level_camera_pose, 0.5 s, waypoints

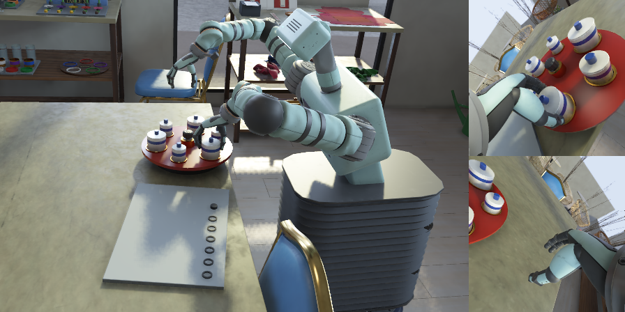R -140 615 1634, 0 100 0, -97 0 -24, 57, tips 13 4 105, 17 74 105, 3 74 105. L -24 682 1314, 0 100 0, 99 0 -16, 51, tips 13 -7 105, 18 -71 105, 4 -70 105. Base. Camera 765, 3 48 88, 100 -7 0
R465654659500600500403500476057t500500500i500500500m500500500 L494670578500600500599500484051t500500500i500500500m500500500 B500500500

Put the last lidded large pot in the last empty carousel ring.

R465654658500600500403500476057t500499500 L494671578500600500599500484060t500505500i500495500m500494500
